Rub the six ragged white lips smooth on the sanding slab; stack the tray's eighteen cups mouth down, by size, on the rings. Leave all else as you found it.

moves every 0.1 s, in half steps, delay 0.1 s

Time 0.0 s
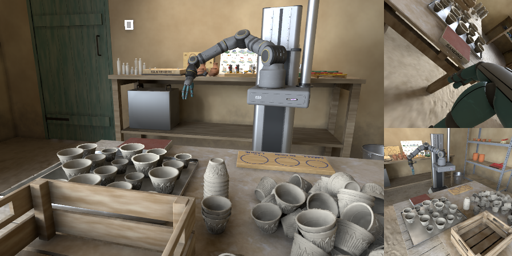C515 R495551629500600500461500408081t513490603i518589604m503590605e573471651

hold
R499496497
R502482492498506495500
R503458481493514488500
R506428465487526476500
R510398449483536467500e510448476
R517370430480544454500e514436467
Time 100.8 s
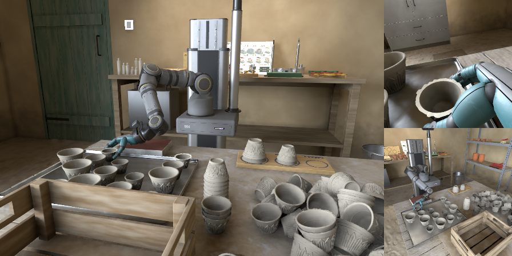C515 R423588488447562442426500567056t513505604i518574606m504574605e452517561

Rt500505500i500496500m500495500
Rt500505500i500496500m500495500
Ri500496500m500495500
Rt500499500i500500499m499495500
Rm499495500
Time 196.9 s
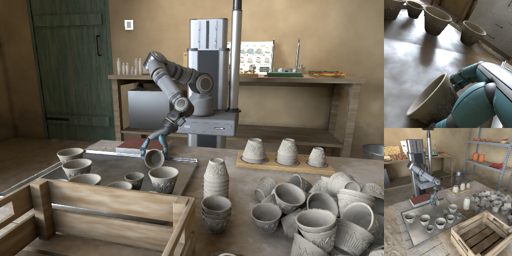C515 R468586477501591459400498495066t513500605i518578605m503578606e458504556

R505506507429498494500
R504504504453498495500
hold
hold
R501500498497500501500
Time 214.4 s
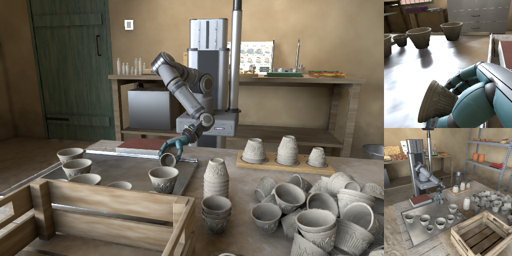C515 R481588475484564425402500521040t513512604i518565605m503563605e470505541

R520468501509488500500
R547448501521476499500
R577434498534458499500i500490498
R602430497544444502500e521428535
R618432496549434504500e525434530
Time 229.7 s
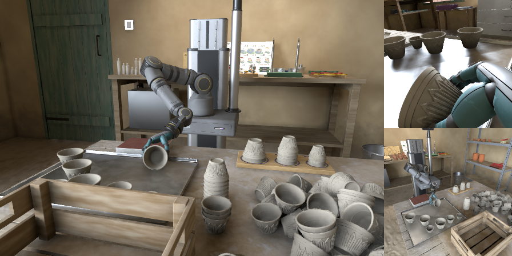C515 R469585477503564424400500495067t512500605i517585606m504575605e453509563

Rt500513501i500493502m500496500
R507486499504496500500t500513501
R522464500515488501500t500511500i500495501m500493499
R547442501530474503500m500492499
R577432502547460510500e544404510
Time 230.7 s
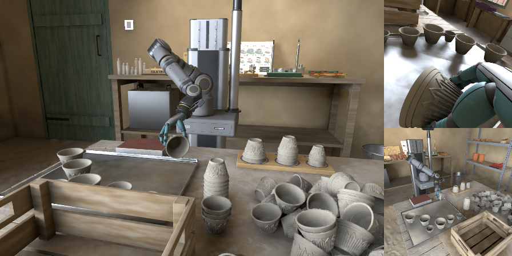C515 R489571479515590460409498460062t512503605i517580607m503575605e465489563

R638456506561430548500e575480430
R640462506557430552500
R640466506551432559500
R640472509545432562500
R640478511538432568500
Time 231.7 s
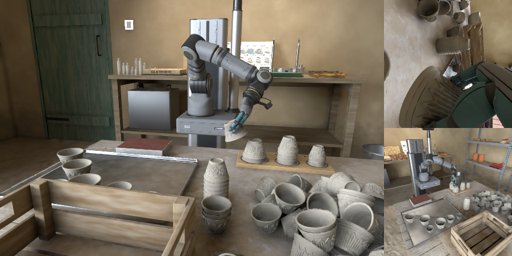C515 R543559483442581508483498401062t513503605i517580607m503575605e506489535

R599514516499450555500
R570518512498464537500
R539512508498480521500
R514506503498490508500
hold
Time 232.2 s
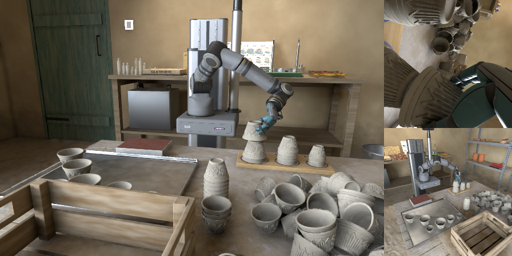C515 R561561485418555485517499401062t513503605i517580607m503575605e526495532

hold
hold
R499522502503500499500
R498544504
R498564504
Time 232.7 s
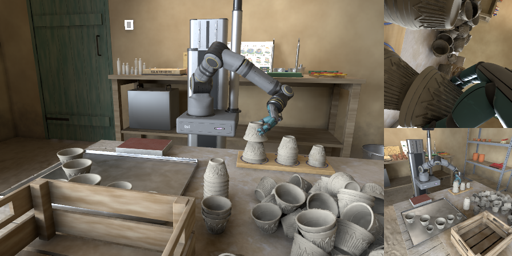C515 R561562486418554484518499402062t513503605i517580607m503575605e526495532

R499566502502500501500e513542482
R499556502t498511500m501492499
R499542502
R499524502
hold
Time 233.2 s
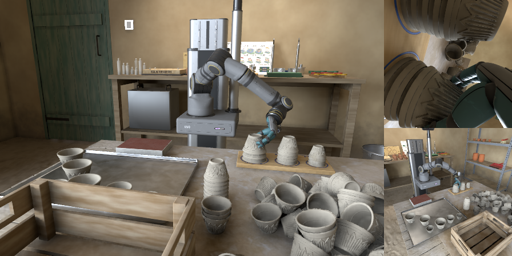C515 R561574486417554485518500402062t512503605i517580607m504575605e529502529

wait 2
R498500499t500509500m500494499
Rt500503500i500499500m500498500
Rt500499500i500501500m500501500
R496496500501502498500t500499500m500501500
R491478500502508492500t500498500i500502499m500502500
R478458500503518486500t500498500m500502500
R444450497503534470500t500493500i500502499m500507500
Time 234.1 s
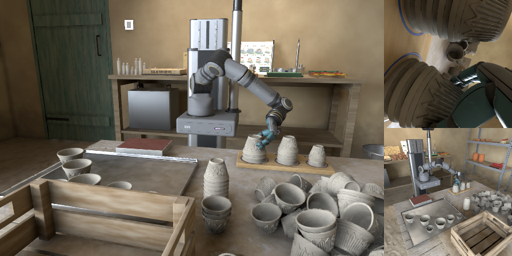C515 R561574486418555486517500401066t511501605i517582607m503577605e529503529

R405452493501550458500t501493500i500506498m500509500
R369464489497562447500t501494500i501508498e372448515
R350476488493568443500i501508498e357452528
R340486490487570440500t501498500e354456542
R334494492482570442500i500503499e359460560
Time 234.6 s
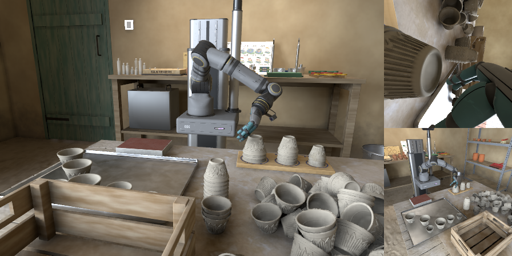C515 R543567485436576510485500401080t512493604i518586605m503586605e510493531

R334498494476570444500i500501500e368464573
R331502495472570448500i500499500e379470583
R333502496467570450500e391474589
R332504497460570454500e405480594
R334504498456570458500e417486595
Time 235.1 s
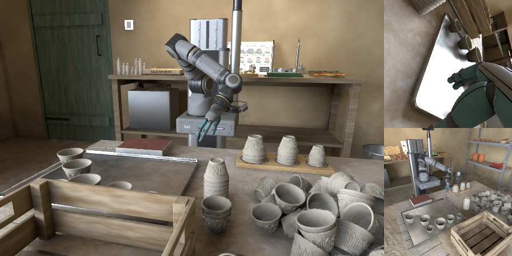C515 R512567484477596517440500420081t513492604i518587605m503587605e483486545

R333506500453570464500e430492593
R335506501449570468500e442496585
R336508502447570472500e451502576
R338508503444570477500e458508566
R341510502442570482500e463516553
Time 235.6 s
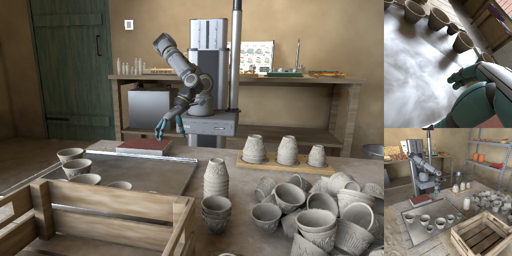C515 R480568482506599488410500457081t513492604i518587605m503587605e469484563

R343510503440570490500e463524540
R345510502440570495500e463534526
R346510500439570501500e461544512
R347512498438570507500e461556498
R347512498440570513500e461566485
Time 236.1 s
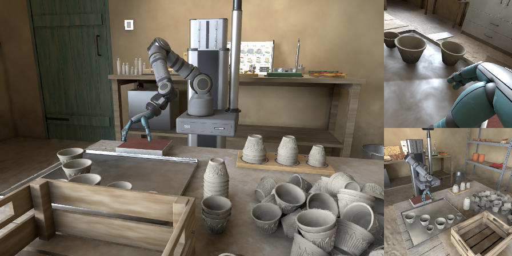C515 R451570481500587451400500500081t513492604i518587605m503587605e461489571

R350514497441570520500e463576471
R355514495446568524500e469584458
R363516493450566529500e477590446
R383518493457556528500
R406516496468546524500
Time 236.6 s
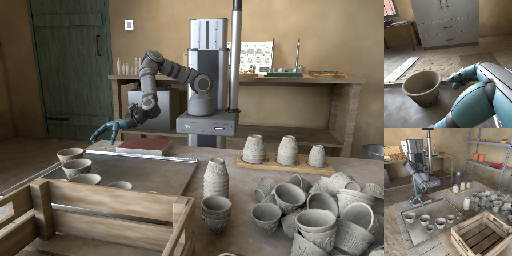C515 R417572480459557429413500550081t513492604i518587605m503587605e454504566

R441512498480530517500
hold
hold
R498500499
hold
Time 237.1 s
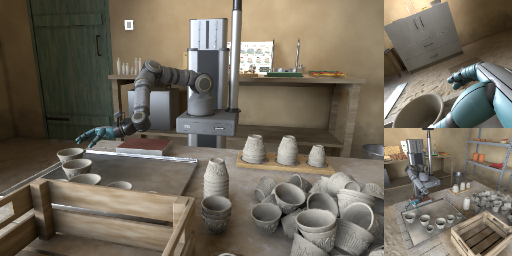C515 R404573479439541432426500567081t513492604i518587605m503587605e454514559

hold
R491526487
R479548474498500499500
R469564463
R465560458
R465548458
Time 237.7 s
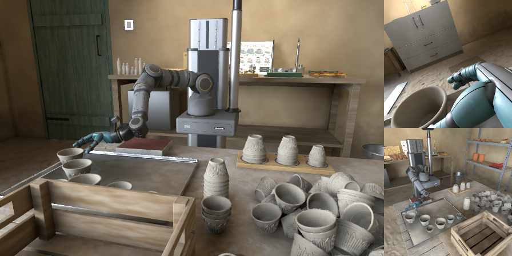C515 R401579476439541432426500567081t513492604i518587605m503587605e454519555

R469534463
R478520476
hold
hold
hold
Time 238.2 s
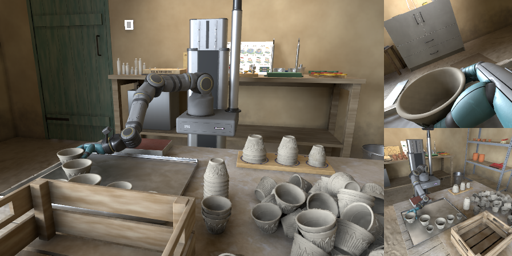C515 R396586470439541432426500567081t513492604i518587605m503587605e457528549

hold
hold
hold
R501498498
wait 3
Rt500504501i500495501m500497500
Rt500507501i500492501m500495500
Rt500506500m500495500
Ri500495500m500495500
Rt500497500i500501500m500495500
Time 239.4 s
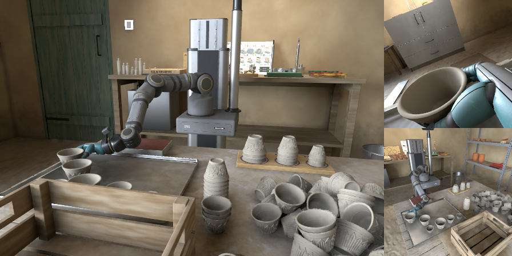C515 R396586469439541432426500567071t513498605i518580605m503582605e457528549

Rm500495500
Rt500498500m500495500
Rt500499500m500495500
Rm500495500
Rm500495500
Rt500504501i500498500m500499500
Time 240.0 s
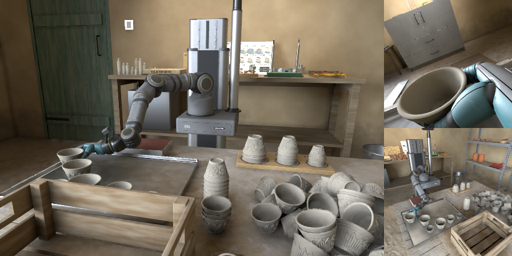C515 R396586469439541432426500567072t513493604i518582605m503574605e457528549

Rt500511502i500495501m500499500
Rt500516502i500492501m500497499
Ri500492501m500495499
R504496500i500492501m500493499
R521482503508494493500t501509501i500491501
R541466507520490483500
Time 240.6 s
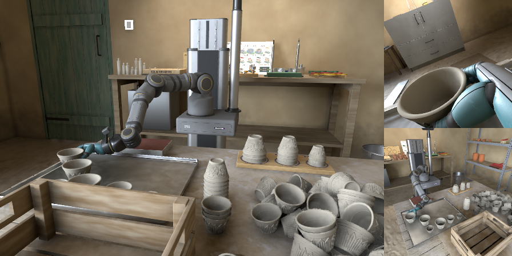C515 R396586469439541432426500567063t512500606i518578606m503573605e457528549

R574460512537480471500i500493500e483424539
R604466516553474461500
R627476518565468454500
R638482519572464453500
R643488517577464453500e515448501
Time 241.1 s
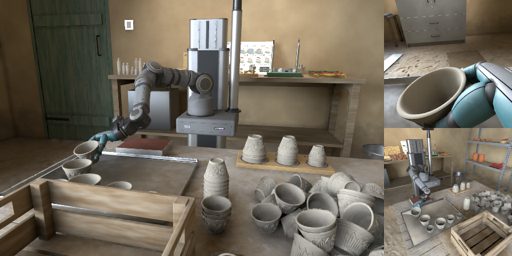C515 R414581472461571442417499555063t513500605i518577606m503573605e455514555

R646490516579464457500e521466484
R647494514582464460500e528484465
R643496513582464465500e536496451
R631502511575468470500
R611508510565472476500
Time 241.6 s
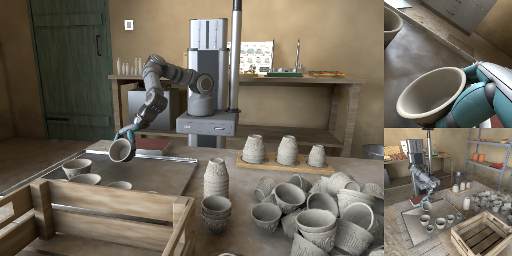C515 R443581477493598484406499533063t513500605i518577606m503573605e460507552

R581516507548480484500
R554520504531486491500
R530516503518494495500
R513510502
hold
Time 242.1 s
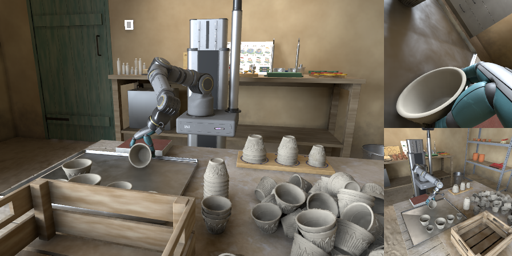C515 R457584479503599511402500522063t513500605i518577606m503573605e466510543

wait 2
Rt500507501i500495501m500496500
Rt500502500i500498500m500499500
R500500500498500499500t500499500i500501500m500501500
R500498500495500502500t500499500i500501500m500501500
R501498503478500505500t500499500i500502500m500502500
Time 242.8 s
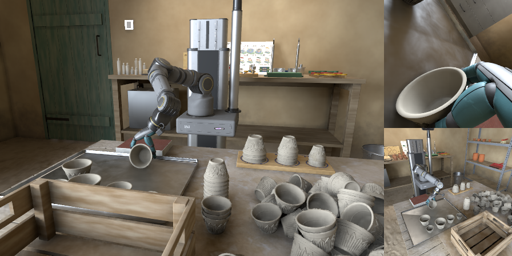C515 R457584479503599512402500522066t513498605i518578606m503574605e466511542

R502498505457500510500t500498500i500502500m500503500
R503498508431498517500t500495499i500506500m500507500e462460568
R504502511412498521500i500506500m500511500
R505504512400498522500e461476574
R507508512396498520500t500499500
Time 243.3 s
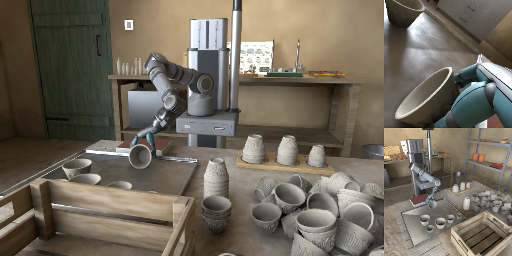C515 R457584479492596474402498521078t513493604i518586605m503583606e461505551

R510510512404498518500
R510510507420498514500
R507506504446500509500
R504502500471500504500
R503500499488500501500
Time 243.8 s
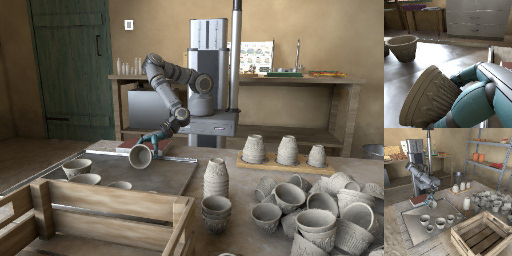C515 R458585479484566427402500521080t513493604i518586605m503586605e456506559

hold
hold
hold
Rt500505500i500497500m500496500
hold
Rt500505500i500497500m500495500
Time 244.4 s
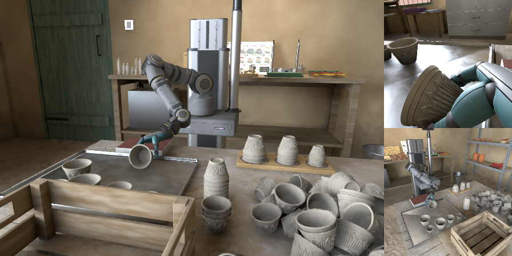C515 R458585479484564425402500521076t513496605i518583606m503584605e456507558

Rt500504500i500496500m500495500
Rt500505500i500496500m500495500
Ri500496500m500495500
Rt499500500i500501500m500495500
Rt500499500m500495500
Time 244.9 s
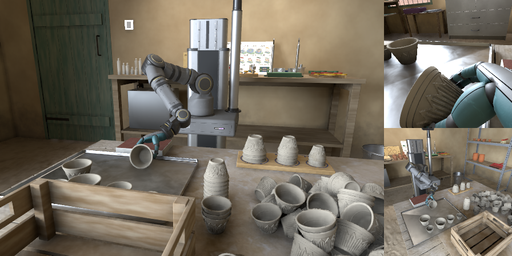C515 R458585479484564425402500521065t513500604i518580605m503576605e456507558

Rt500503500i500498500m500500499
Rt501510501i500494501m500499500
Rt501515501i500491501m500498500
Rt500516500i500491501m500496500
R506486501504494500500t500514500m500495500
R521466502513486497500e505464521
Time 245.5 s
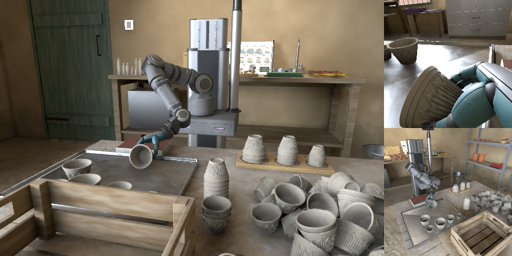C515 R458585479484564425402500521063t513503605i518579606m503576605e456507558

R546442502526470497500t501513500i499490501e514436536
R574430503542452496500e526414542
R599426502556436499500e540406540
R617430502563428504500e549410527
R626434502566424510500e555426511
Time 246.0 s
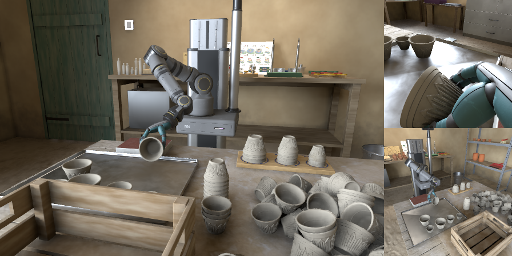C515 R468575480500578437400500499062t512503605i517579606m503576606e459495564

R631440500565422517500e554444491
R632446498565422523500e552460472
R634450499563422531500e552474454
R636456500559422538500e557486439
R640460502555422543500e564492429
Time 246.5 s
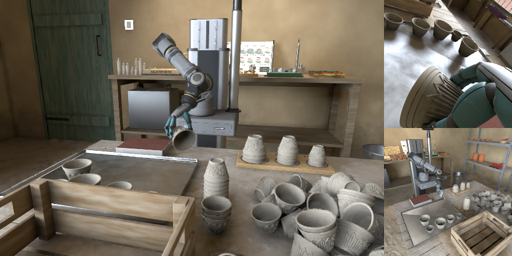C515 R492565481511597477411499454062t513503605i517579606m503576606e470483562

R640466505549422549500e575498421
R640470505543422553500
R641476507538422559500
R641480507530422562500
R642486510524424565500
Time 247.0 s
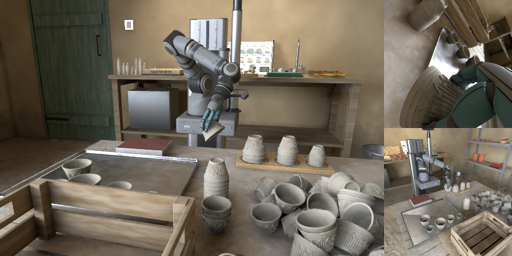C515 R521558483476596513453500412062t513503605i517579606m503576606e485483547

R643490513516422568500e620522443
R640494515507424568500e621526453
R635498515500426567500e618528464
R619506516495434560500e608528475
R598514515492444547500
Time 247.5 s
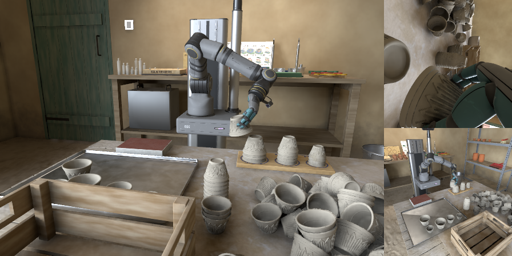C515 R547555485432573498504500400062t513503605i517579606m503576606e509487536

R568518511493460532500
R537512507
R516506503498490508500
hold
hold
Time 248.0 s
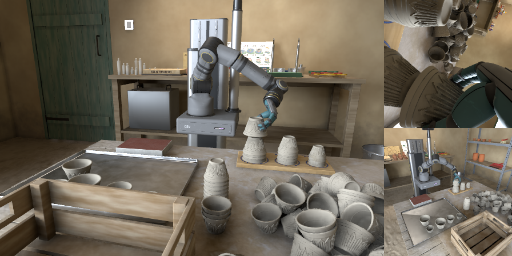C515 R561557486420555475530501405062t513503605i517579606m503576606e521491534

hold
hold
Rt499513500i500491501
R496498500
hold
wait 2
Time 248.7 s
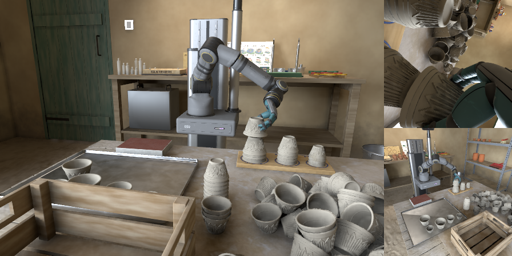C515 R561557486420554475531501405062t513503605i518579606m503576606e521490534

hold
R499522497
R499544497
R501564498
R501566498501500498500
R500556500
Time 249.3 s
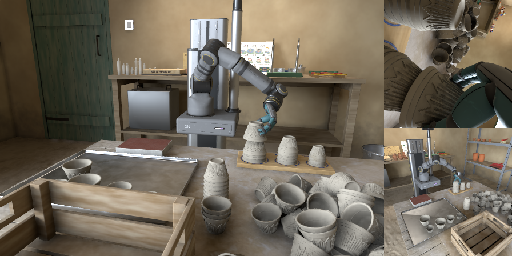C515 R561563486420554475531501405062t513503605i518579606m503576606e523493532

R498542499
R498524499
R500512500
hold
hold
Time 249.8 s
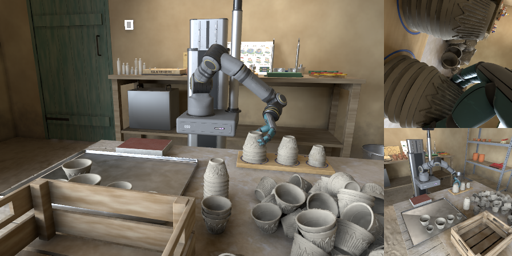C515 R561571486420555475531501405062t512503605i518579606m503576606e525498530

hold
Rt500507500i500495500m500498500
Rt501500500i501500500m501500500
R498498499t500499500i500501500m500501500
R496494498501502498500t500499500i500502500m500502500
R494472499503506495500t500498500i500502500m500502500e483490503
R484448497504514488500t500498500i500503500m500503500
R452428490506528474500t500493500i500506499m500509500
R416418481507544459500t501493500
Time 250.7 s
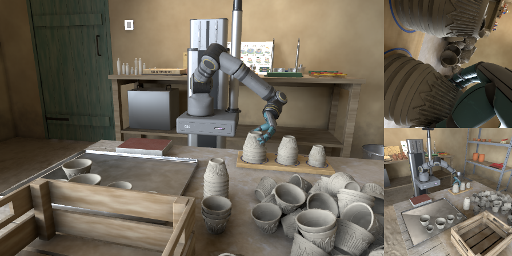C515 R560568486421557478528501404069t512500605i518583606m503579606e523496530

R383420471506554447500i500501500
R365426467502560441500e371444550
R354436466499562439500t500499500i500499501e371456559
R348442465494564439500e376466566
R343450465487564440500e385474575
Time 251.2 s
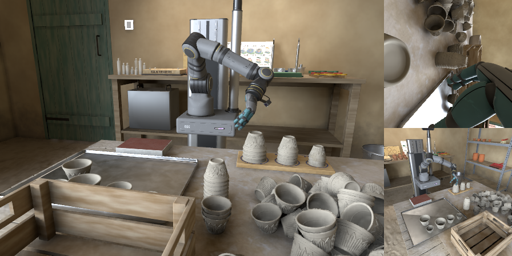C515 R543555482439579502498501400081t513493604i518586605m503587606e501485538

R342456467482564442500e395482577
R339466470476564444500i500502499e403490579
R339474470473564446500e413498577
R340484472468564448500e421506575
R340494472461564452500e429514572
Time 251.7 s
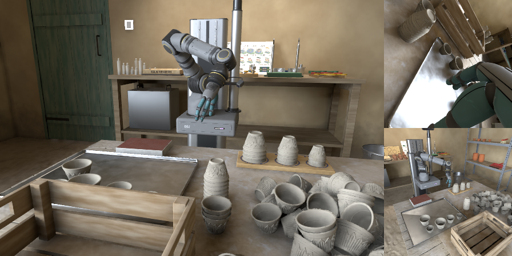C515 R510546475484598510452501412080t513492604i518583606m503587606e479481553

R342504473458564455500e436518567
R343514474453566459500e444522559
R345522475451564464500e451524549
R349532477449564468500e458526540
R351542478446564473500e462532528
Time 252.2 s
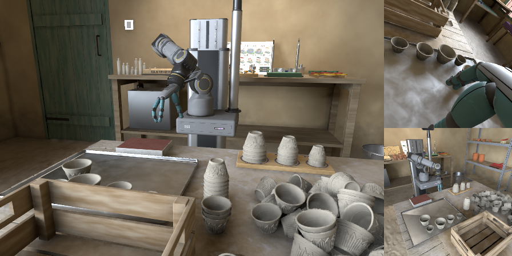C515 R480547468514597481418501442080t512492604i518583606m503587606e466485566

R355550478444564477500e462542515
R358560477442562482500e459556502
R360564476441562489500e455572491
R363570475440562495500e455588478
R366570474440562499500e458604468
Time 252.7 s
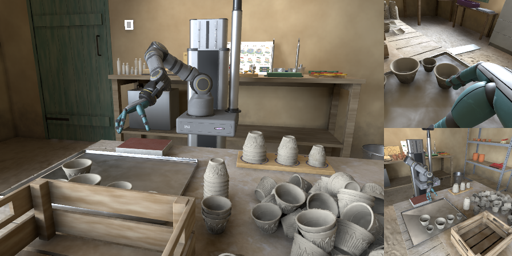C515 R450557462511579440402501482080t512492604i518583606m503587606e458494569

R370570474440560504500e468614457
R377568473445558508500e480618450
R395562477453550510500
R418554482463540511500
R450536489475526510500
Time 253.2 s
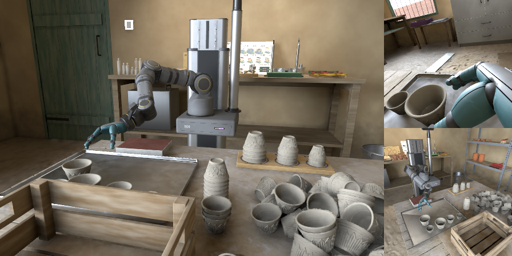C515 R423569456481551416403501523080t512492604i518583606m503587606e452515562

hold
hold
hold
hold
hold
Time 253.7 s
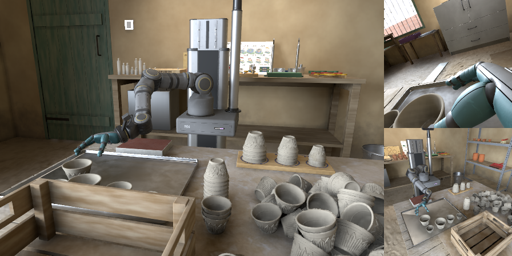C515 R417573454469540414406500534080t512492604i518583606m503587606e453523557

hold
hold
hold
R501500498
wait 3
R496524485
R490548471
R486564455
R483560449
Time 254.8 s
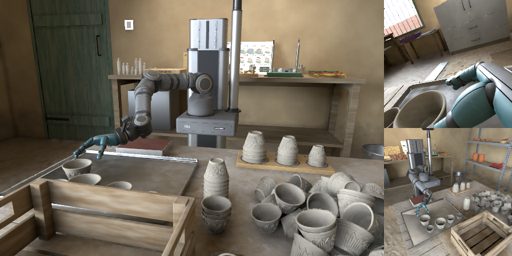C515 R416576452469541414406500533080t512492604i518583606m503587606e454525555

R484548452
R485534457
R490520471
R495508484i500505499
hold
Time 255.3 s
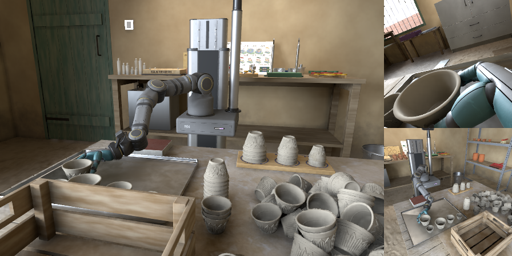C515 R413586443469540414406500533080t512492604i517583606m503587606e461535545

Ri500503499
hold
hold
Rt500506500i500494500m501496499
hold
Rt500506500i500495500m500495500
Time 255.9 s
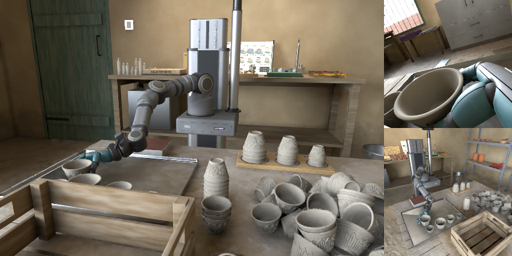C515 R413586443469540414406500534076t513495605i517583605m503585605e461535545

Rt500505500i500495500m500494500
Rt500506500i500494500m500494500
Rt500506500m500495500
Rt500501500i501500500m500495500
Rm500495500
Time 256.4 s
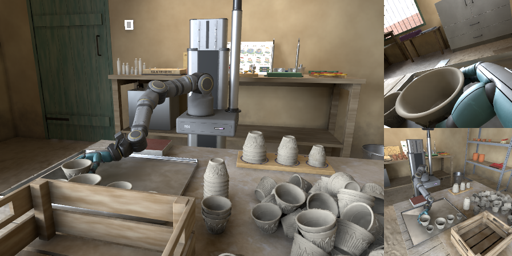C515 R413586443469540414406500534064t512501604i517578605m504577605e461535545

Rm500495500
Rt500503500i500498500m500500501
Rt501509501i499495501m500499500
Rt501514501i499491501m500497500
Rt501517500i500489500m500495499
Rt501515500i500489500
R507490504506498496500
